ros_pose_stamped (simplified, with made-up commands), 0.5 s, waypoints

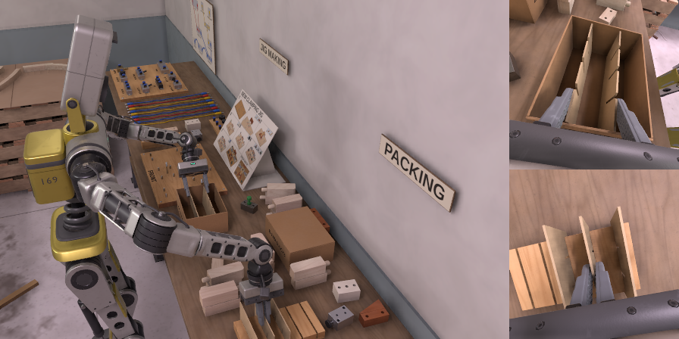R 436 -537 73, 0 -26 -97, -100 -3 1, 7. L 401 118 80, -1 -74 -67, -100 2 0, 63. Base. Camera 110 -1416 1136, 27 81 -53, 95 -32 0
right_pose: {position: {x: 0.4358, y: -0.5371, z: 0.0732}, orientation: {x: 0.713, y: -0.689, z: 0.091, w: 0.092}}
right_gripper: {position: 0.0070}
left_pose: {position: {x: 0.4015, y: 0.1182, z: 0.0801}, orientation: {x: 0.640, y: -0.653, z: 0.284, w: 0.290}}
left_gripper: {position: 0.0629}
base: {forward: 0.0000, left: 0.0000, turn_left: 0.000}

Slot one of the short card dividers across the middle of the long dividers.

right_pose: {position: {x: 0.4359, y: -0.5371, z: 0.0832}, orientation: {x: 0.710, y: -0.692, z: 0.090, w: 0.093}}
right_gripper: {position: 0.0000}
